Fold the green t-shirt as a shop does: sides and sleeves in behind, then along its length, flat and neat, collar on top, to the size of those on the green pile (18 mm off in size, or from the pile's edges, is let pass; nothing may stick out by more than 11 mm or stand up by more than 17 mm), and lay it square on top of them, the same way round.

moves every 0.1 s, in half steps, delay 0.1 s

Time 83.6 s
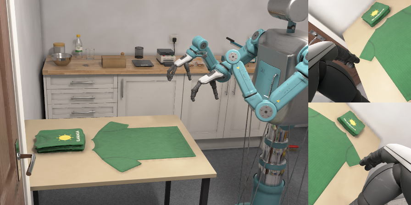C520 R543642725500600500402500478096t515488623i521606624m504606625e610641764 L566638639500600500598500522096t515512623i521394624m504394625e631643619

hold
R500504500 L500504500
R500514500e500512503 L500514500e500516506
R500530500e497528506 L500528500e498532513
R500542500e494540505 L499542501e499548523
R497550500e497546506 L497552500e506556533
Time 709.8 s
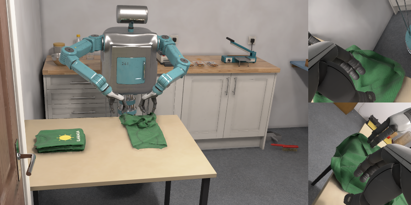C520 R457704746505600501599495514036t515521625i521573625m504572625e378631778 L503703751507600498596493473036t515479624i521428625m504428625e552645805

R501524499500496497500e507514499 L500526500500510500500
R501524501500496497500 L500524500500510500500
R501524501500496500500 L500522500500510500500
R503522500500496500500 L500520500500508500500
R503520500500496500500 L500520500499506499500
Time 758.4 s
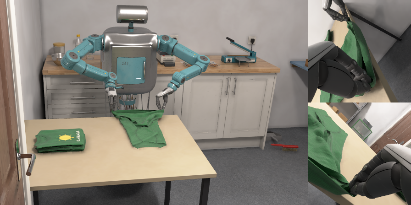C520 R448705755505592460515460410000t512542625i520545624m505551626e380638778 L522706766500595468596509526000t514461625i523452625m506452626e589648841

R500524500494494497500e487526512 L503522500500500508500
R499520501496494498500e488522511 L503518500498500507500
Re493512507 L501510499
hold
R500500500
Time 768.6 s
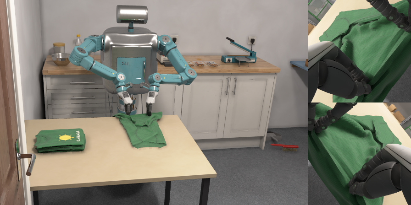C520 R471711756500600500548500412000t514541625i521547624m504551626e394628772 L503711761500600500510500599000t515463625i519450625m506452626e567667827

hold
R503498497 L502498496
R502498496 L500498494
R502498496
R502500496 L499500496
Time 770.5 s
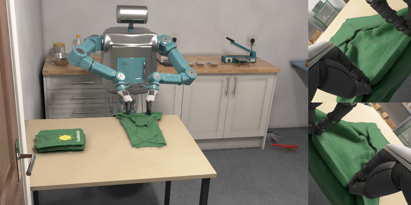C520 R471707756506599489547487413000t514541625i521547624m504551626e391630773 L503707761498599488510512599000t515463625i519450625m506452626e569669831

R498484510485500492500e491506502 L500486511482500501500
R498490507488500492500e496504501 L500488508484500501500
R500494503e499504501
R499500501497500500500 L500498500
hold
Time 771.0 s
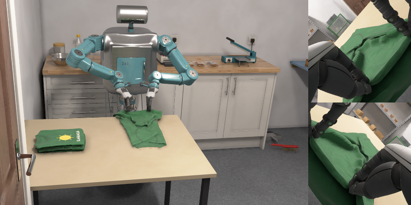C520 R471704757512597478546475415000t514541625i521547624m504551626e389632774 L503704763498597476510525596000t515463625i519450625m506453625e570670835

hold
hold
hold
R500500506499500499500 L500502506497500500500
R497502511497500497500 L500504511496500501500
R495504515494500497500 L497504517493500501500
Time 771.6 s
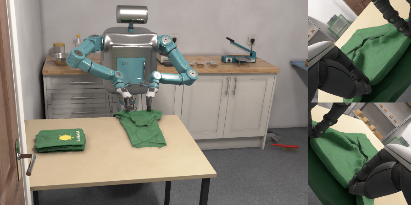C520 R471705758512597477546474415000t514541625i521547624m504551626e389633774 L503705764497597474510526596000t515463625i519450625m506453625e571671836

R495506518494500497500 L496504520493500501500
R495508521493500495500 L495506521493500501500
R493508522492500497500 L496508523493500501500e506506519
R493508525492500497500 L496508523492500500500
R495506524493500495500 L498508524492500500500
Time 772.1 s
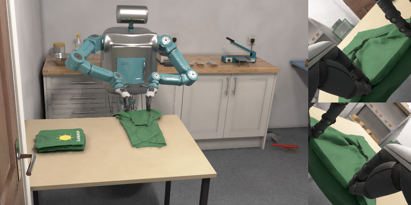C520 R470706764515594471545467417000t514541625i521547624m504551626e388638775 L502706769497595468510533594000t515464626i519450625m506453625e572673841

R493508522493500495500e501516504 L496508523493500501500
R494506520493500495500 L496506520493500501500
R497506517494500497500 L497506517493500501500
R497506514496500498500 L498506515494500500500
R498502507 L500502508497500500500
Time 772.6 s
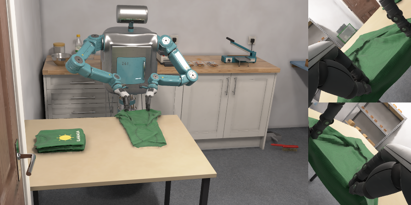C520 R468708768518592466544461419000t514541625i521547624m504551626e389642776 L501707774496592462510539592000t515464626i519451625m506453625e572675846

hold
R500500500
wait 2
R500500500
hold
R500504500t503521492i498490496m500494497 L500506500t503477491i500512495m499506497
R500514500t502506497i500503500m500504499 L500514500t502491496i501500499m498495499
R500518500t501489500i501517501m500512500 L500518500t501506498i502486501m498484500
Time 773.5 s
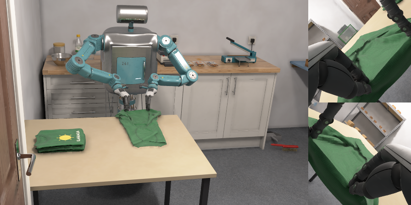C520 R468708769518592466544461419000t514541625i520548625m504551625e389643777 L501708774496592461510539592000t514464626i519451625m506453625e572676847

R500512500t501485499i501520500m501517500 L500512500t501511499i502480501m499481501
R500506500t501482500m500515500 L500506500t500514500i501479499m499483501
R500502503t500490500m500508500 L499502501t500508500i501489499
Rt500496500 L500500503i500497500m500496500
R500496503 L500496503
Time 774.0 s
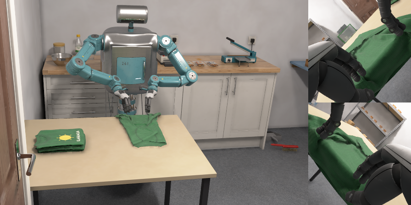C520 R468711769518592466544461419030t515524624i521569625m504570625e389644777 L501710774496592461510539592031t515476624i521430625m504431626e572676847

R500492503 L500492503i500501500
R498484504e502488496 L498484507
R497474508 L497476508
R498466510 L498466510
R500462508 L498462507e505490487
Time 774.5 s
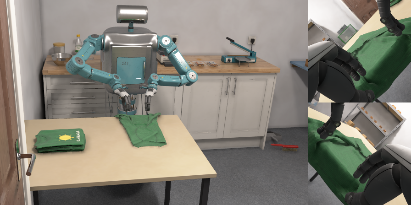C520 R468706770518592466544461419030t515524624i521569625m504570625e388642776 L500707776496592461510539592030t515476624i521431625m504430626e572676847

R498462507 L500460506e505490485
R497462503501498501500 L500462503503502500500e505488485
R497464500506496503500 L501464501504504499500e508484482
R496466496507494505500 L504468499507506499500
R492470491508492506500 L509470498510508499500
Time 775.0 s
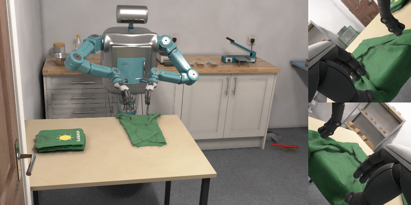C520 R467697771518593468546464419030t515524624i521569625m504570625e386634775 L500697777496593463512537592030t515476624i521431625m504430626e574672842

R488470487510492505500e467450503 L514470495511508498500
R484472485510490505500e464450509 L517470495511508498500
R481472482508490506500e461450511 L519470494510508499500
R480472481508492506500 L522470491510508499500
R485476484507494505500 L517476492510506499500
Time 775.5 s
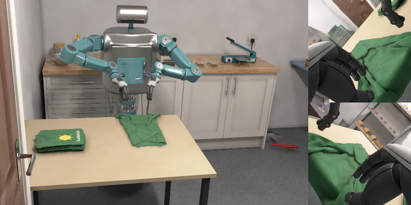C520 R463689768515596477554472421030t515524624i521569625m504570625e377622778 L504689776495596473519528594030t515476624i521431625m504430626e579664839

R492488491 L510488496506504500500
hold
hold
hold
R505500479t500505500i500496500m500495500 L502502479499500499500t500496501i500505500m500506500
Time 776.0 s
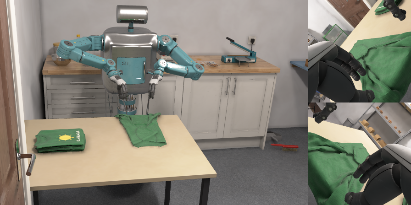C520 R462687767514597479556475421030t515524624i521569625m504570625e375620779 L506687775494597476521525595030t515476624i521431625m504430626e581662839

R510500458499500499500 L506502456497500500500
R515500443t500505500i500496500m500495500e506494497 L508502441t500496500i500505500m500506500
R517502438497500497500t500504500i500496500m500495500e512492495 L510502437496500501500t500494500i500505500m500506500
R518502434t500504500i500496500m500495500e516496494 L511502432i500505500m500506500
R517506430494502497500t500504500i500496500m500495500e516504494 L510504428494498500500t500495500i500505500m500506500
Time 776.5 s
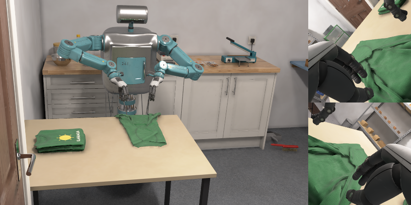C520 R465688754516596478556473421018t515530624i521563625m504563625e377619778 L508687763494596474521527594017t516470625i521438626m504439626e578661834

R518506426494502497500t500504500i500495500m500495500e517504492 L510506425493498501500t500495500i500505500m500506500
R518508426496500496500t500504500i500495500m500495500e524506491 L511508424493500501500t499495500i500505500m500506500
R518510426496500496500t500504500i500495500m500495500e522508491 L513512423494500503500t499495500i500506500m500506500
R517512424494502497500t500504500i500495500m500495500e524514491 L511512424494500503500t500494500i500506500
R518514426493500495500t500504500i500495500m500495500e527518491 L511514427493498501500t500494500i500505500
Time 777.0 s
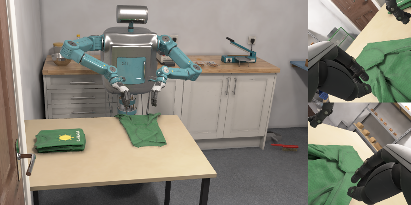C520 R470690735518595475554469422004t516536624i521556625m504555625e383621775 L511690743493595470520531593001t515463625i521446626m504448626e573660827

R517516430493500495500t500504500i500495500 L511516430493498501500t500497499i500503499m500502499
R515518434494502497500t500504500i500496500 L511518432493500501500t501492497i499507497m500503498
R515520440494502497500t500502499i500498499 L510518437493500501500t501487495i499510496m500504497
R513520447493500495500t500509497i500493497m500497498 L509520445493498501500t501491497i499506498m500502499
R510520452493500495500t501516494i499488495m500494497 L509522451493498501500t501497499i500503499m500501500
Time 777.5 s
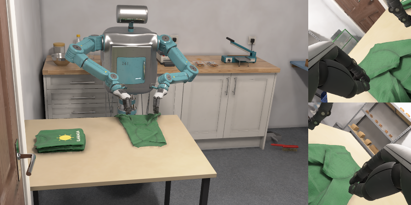C520 R474694717520593470553463423000t515540624i521551626m504551625e390627773 L513694725492593464519536591000t515458624i521450625m504451624e566661821

R510520458496500496500t501509497i499493498m500497499 L509522456493500501500m500500501
R509522462496502496500t501502499i499497499m500500501 L507520463493500501500i500503499m500501500
R508524468e526522498 L507524469
R505528473i500497499 L505528473t500497499
R505530476t500503499 L505530476
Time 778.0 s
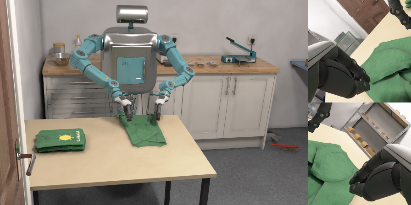C520 R476700707523591466551459424000t515541624i521551625m504549625e396634773 L515700715492591460518541589000t515459624i522449626m504451625e560662818

R504532480 L505532479
R503530483 L503530483i499502499m500500499
R502530487 L505530487
R503528492 L503528492
R502524493 L502524493i500503499m500503500
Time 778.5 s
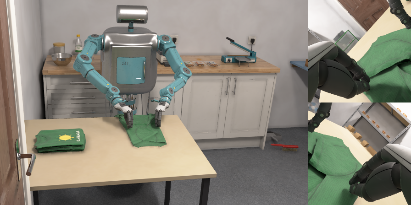C520 R477708703523591466551459424000t515541624i521551626m504549625e401641774 L516708710492591460518541589000t514459624i521449625m504450625e555663816

R500514492t501506498i499495498m500498499 L500514492t502489496i499508497m500505499
R502506490t502514495i499490496m501495498 L500506492t503482493i498513495m500507497
R502500487t503520492i498486494m501493497 L503500489t503480492i498514494m501507497
R503500486t503520492m501494497 L503500486m501506497
R503500483 L505500485
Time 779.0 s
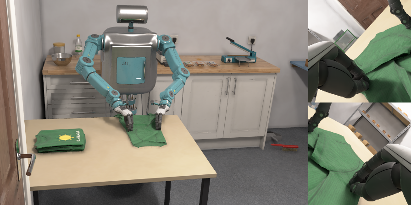C520 R477710700523591466551459424000t514543623i519551625m504547625e404643774 L516710708492591460518541589000t514457624i518449625m504453625e553662814

R503500483 L502500485i502515494
R503500483 L503500483
R505500482 L505502482
R505500482 L505500482t504480492
R502500482 L505500482
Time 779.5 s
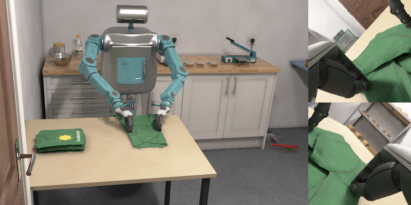C520 R478710696523591466551459424000t514543624i517551625m505547625e409643774 L517710703492591460518541589000t514458624i517449625m504453625e549658810

R503500483 L502500485
R502500485 L502500485m500506496
R503500489 L502502487
R502500490 L502500490m501506497
R502500493 L503500494
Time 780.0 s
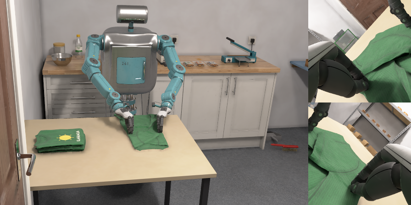C520 R479710692523591466551459424000t514543624i517551625m505547625e413643774 L518710700492591460518541589000t513457624i517449625m503454624e545655807

hold
hold
hold
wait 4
R500492500t503516493i503487494m500497497 L500492500t503483493i503514494m500504497
R500482500t502502498i503499498m499508500 L500482500t502498498i503502499m499493500
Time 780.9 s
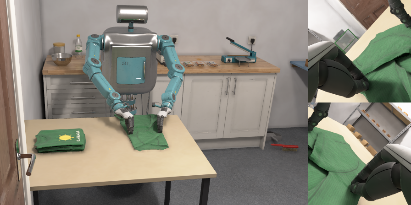C520 R479710691523591466551459424000t514543624i519551625m505547625e414643774 L518710699492591460518541589000t514457624i519450626m505453625e545655806

R500474503t501485501i502515500m499516501 L500474503t501514500i501484501m499484501e523490501
R500474506t501479501i501520500m500518501 L498472504t500520501i500480501m500475503
R497472506i500517500m500514500 L500470506t500518501i500483500m500483500
R498470507i500509500m500510500 L498470507i500491499m500491499
R497470511501498501500 L500472511501502499500
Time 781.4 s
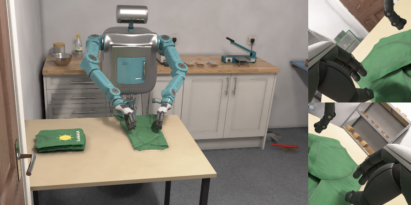C520 R479703693523591466551459424031t515523624i521570625m504568625e409636772 L518702700492591460518541589031t515476624i521431626m504430625e551653807

R497472517503496503500 L498474518503502500500
R492472529504496504500e475450493 L496472531504504499500
R485472546506494503500e462446494 L495472548507506499500
R479472563506494503500 L496472566507506499500
R474474578507494505500 L494474582509506498500
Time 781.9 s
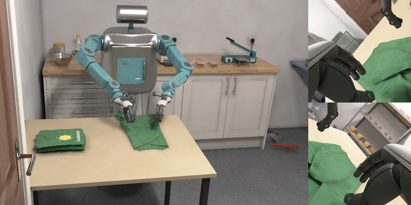C520 R476695702522593470555463425034t515522624i521571625m504571625e400624771 L517695710491593464522537590033t515477624i521429625m504429625e562652813

R473476588508494506500 L492476592509506498500
R469478594508492506500 L492476597510508499500
R471480592507492505500e446458515 L492482597508508500500e555490545
R471484589507492505500 L492484592507508499500
R474488584507494505500e453482517 L492488586509506498500
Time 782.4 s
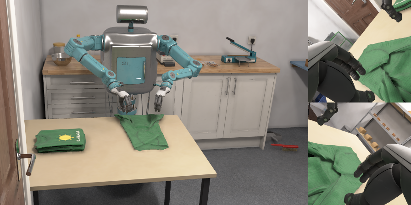C520 R469690726520595476561469427034t515522624i521571625m504571625e385614775 L515690735491595470528531591033t515477624i521429625m504429625e577651824

R476490580505494506500e455492517 L491488582509506498500
R476490574505492506500 L490490577507508499500
R479490571504492504500e457494518 L491492576507508499500
R479492569506494503500e460506518 L493494572507506499500
R479494566506494503500 L492494568506506497500
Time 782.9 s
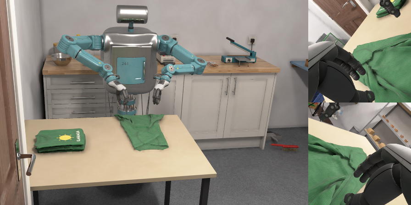C520 R463687746517597481566475429034t515522624i521571625m504571625e374613780 L514687755491597476534525591033t515477624i521429625m504429625e585649833

R481494562504494504500 L490494563504506499500
R484496559504494504500 L492494559504506499500
R485498552 L494496555504506499500
R485498549503496503500 L494498549504504499500
R486498543503496503500e478510512 L493500545504504499500
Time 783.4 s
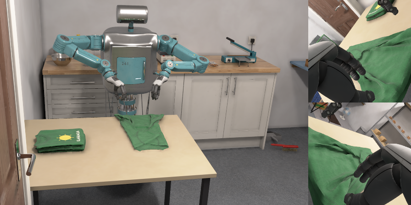C520 R458686760515598485570478432034t515522624i521571625m504571625e367613783 L512686771492598480539522590033t515477624i521429625m504429625e589648839

R490500536503496503500 L494500538504504499500
R493502522 L498500524
hold
R500500500
hold
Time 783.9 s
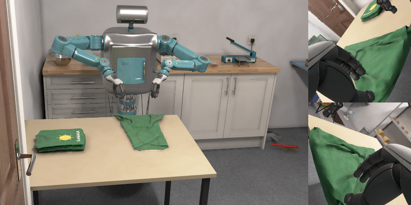C520 R457686766514598486571480433034t515522624i521571625m504571625e365615784 L511686776492598482540520589033t515477624i521429625m504429625e590648841

hold
Re494512503
Re483534508
Re478552512
Re480556513
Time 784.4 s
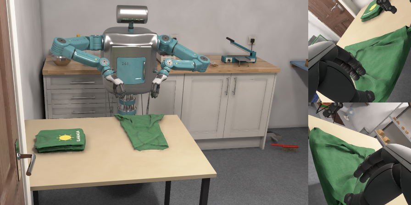C520 R457686765514598486571480433034t515522624i521571625m504571625e363621786 L511686776492598482540520589033t515477624i521429625m504429625e590648841

Re484554515
Re485554516
R500500500e488554517
Re491554517
Re494552517
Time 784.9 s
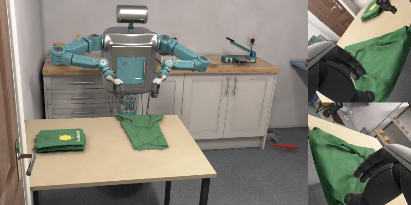C520 R457686765514598486571480433034t515522624i521571625m504571625e360635790 L511686776492598482540520589033t515477624i521429625m504429625e590648841

Re495552518
Re498552518
Re499554520
Re503554521
Re505556523
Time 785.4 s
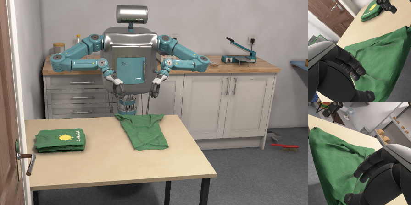C520 R457686765514598486571480433034t515522624i521571625m504571625e359648795 L511686776492598482540520589033t515477624i521429625m504429625e590648841

Re509558524
R500502497500496500500e508546520 L503502497500502500500
R498502491500490500500e500516511 L507502490501510499500e506484500
R498500486501484501500 L512504486501516499500e506478500
R496500481500482503500 L515504481501520499500
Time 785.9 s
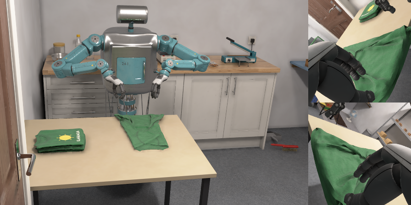C520 R457686764515598488576481437034t515522624i521571625m504571625e360656798 L512686774492598483546519587033t515477624i521429625m504429625e591646842

R496504481500480503500 L518506481503522497500
R496506481501476501500 L519506480503524497500
R497506479501474501500 L519508480503526497500
R495508477500472503500 L519510477503528497500
R495510477500470503500 L521510475502530496500
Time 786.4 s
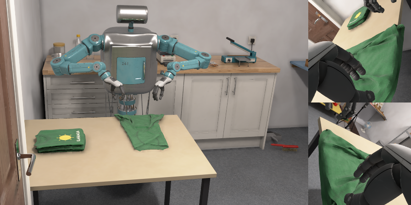C520 R456688759515599491588483455034t515522624i521571625m504571625e359651797 L517688769491599487564516575033t515477624i521429625m504429625e592641841

R495512477500468503500 L519512477502530496500
R495514477501466504500 L518516478504532496500
R497516479501466504500 L518516478504534496500
R498516480500466503500 L518518478503536494500
R498518483500464503500 L515520481502536496500
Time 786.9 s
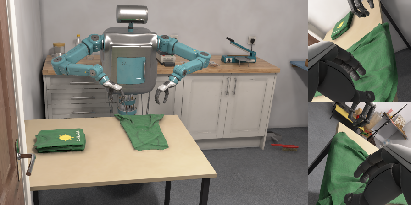C520 R455691753514599496597486483034t515522624i521571625m504571625e362650793 L522692763492599493584511554033t515477624i521429625m504429625e589640835

R498518483501464504500 L513520485503536497500
R498520486501464504500 L512522486504538496500
R498522489500464503500 L509524489503538494500
R499522493500464503500 L506524492502536496500
R500520494500466503500 L503522494502532496500e474504469
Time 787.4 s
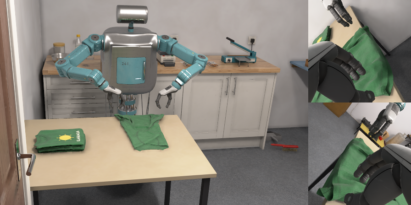C520 R454697750511599501598489515034t515522624i521571625m504571625e370652788 L525698760493600498597507524033t515477624i521429625m504429625e583644827

R502522496500472503500 L503522497503528497500e477502472
R500524497501478501500 L501522499501522499500
R500526500501484499500 L500526500500516500500
R499526501500488497500 L500526500500512500500
R499526501500490497500 L500528500500510500500
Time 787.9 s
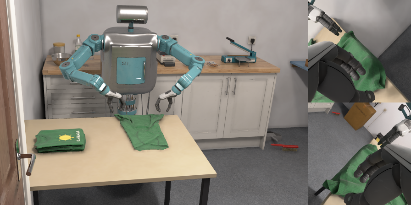C520 R454703750511599504594488533034t515522624i521571625m504571625e376654786 L525704760494600500600506506033t515477624i521429625m504429625e578646823

R499526499500490500500 L500526500500510500500
R501526499500492500500 L500524500500508500500
R500524500501492499500 L500522500500508500500
R499522501501494499500 L500520500500506500500
R500516500500494500500 L500516500500504500500
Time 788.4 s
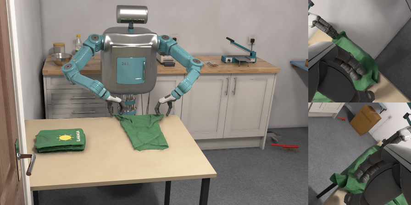C520 R454709750512599506591487540034t515522624i521571625m504571625e380657786 L525710760494600500600506498033t515477624i521429625m504429625e575649821

hold
R500500500500500500500
R500500500
hold
Lt500501500
hold
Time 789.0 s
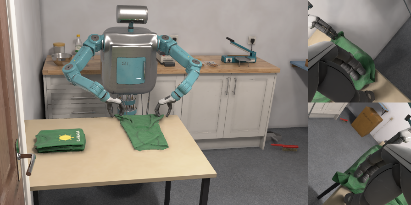C520 R454710750512599506590487541034t515522624i521571625m504571625e380658786 L525711760494600500600506497034t515477624i521429625m504429625e574649821

hold
Rt500502500i500499500m500498500 Lt500498500i500502500m500502500
R500500500499500501500t500504500i500496500m500495500 L499502499t500496500i500505500m500505500
R500500500499502501500t500504500
R500500500500504500500t500504500i500496500m500495500 L499502499499502501500t500496500i500505500m500505500
R500500503501508499500t499503500i500496500m500495500 L500502500500502503500t500496500i500505500m500505500
R500500506502512496500t499503500i500496500m500495500 L499502501500500506500i500505500m500505500
R500500506502516496500t500503500i500496500m500495500e477498510 L499502501501500507500t500496500i500505500m500505500
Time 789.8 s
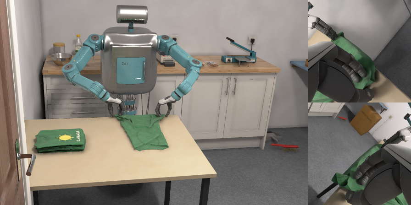C520 R454710750512599505592487537022t515528624i521565625m504564625e378658787 L525711760493600500600507497021t515472624i521436625m504436625e574650821

R500500506502516496500t500503500i500496500m500495500 L499502501501500507500t500496500i500505500m500505500
R501500504502514496500t500503500i500496500m500495500 L499502501501500507500t500496500i500505500m500505500
R503502506502512496500t500503500i500496500m500495500 L499502501501500507500t500496500i500505500m500505500
R503500503502506496500t500504500i500495500m500495500 L500502500500500506500t500496500i500506500m500505500
R501500501502502496500t500504500i500495500m500495500 L497502500498500507500t500495500i500506500m500505500
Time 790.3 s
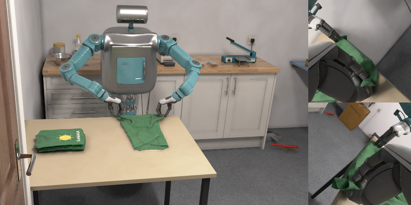C520 R455710752516599504595483525011t515532624i521559625m504556625e374658789 L525711760487599501599513497009t515468624i521444626m504444625e574651821

R501500501500500494500t500504500i500495500m500494500 L497502500500500508500t500495500i500506499m500505500
R501500501500500494500t500504500i500495500m500494500 L499502501501500507500t500495500i500507499m500506500
R501500501502500496500t500504500i500495500m500494499 L499502501500500506500t500495500m500506500
Rt500504500i500495499 L500502500501500504500t500494500
R501500501501500499500t500505500i500494499 L500502500t500496499i499502500m500502499
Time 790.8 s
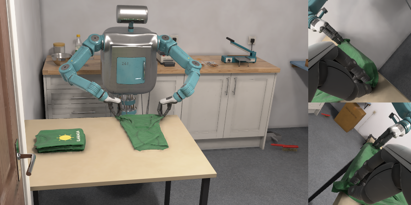C520 R455710752521598505595479525000t515537624i521552626m504548626e374659790 L524711760481598500598519497000t515464625i522450626m504451626e573652822

Rt500506500m500498500 Lt501488496i499508497m501505497
Lt502480493i498514495m501508496
Rt501511496i499493497m501496498 Lt502474490i498516493m501509495
Rt502519493i498488495m501493496
Rt502525490i498484493m501491495
hold
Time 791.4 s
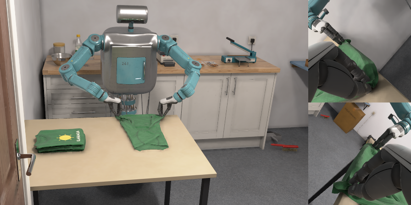C520 R455710752521598506594478525000t515540625i520550626m504547626e374659790 L524711760481598501598519497000t515463625i520450625m504453626e573652822

L500502500499500501500
hold
hold
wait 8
R500494500499500501500 L496496501500498497500
R501488501496502504500 L493490501499496496500
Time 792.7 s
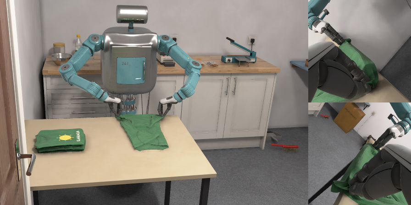C520 R455710752521598506594478525000t514540625i521549625m503547626e374659790 L524711760480598500598520497000t515463625i520450625m504453626e574652822

R501482501494504505500 L490482501496494493500
R500478503494504508500 L489478502496494493500
R499476501494502508500 L489476502496492493500
R501478501494502508500 L487478504496492493500e517478506
R501482501494502508500 L490480504496494493500
